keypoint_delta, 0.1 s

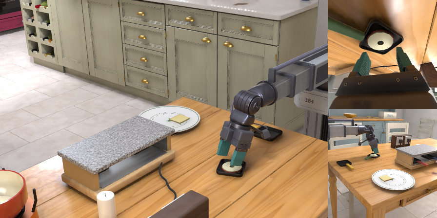R 177 758 1317, -30 94 -16, 45 0 -89, 65. Base. Camera 1568, -2 41 91, 100 4 0

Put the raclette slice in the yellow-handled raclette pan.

R501494500499501500499501500
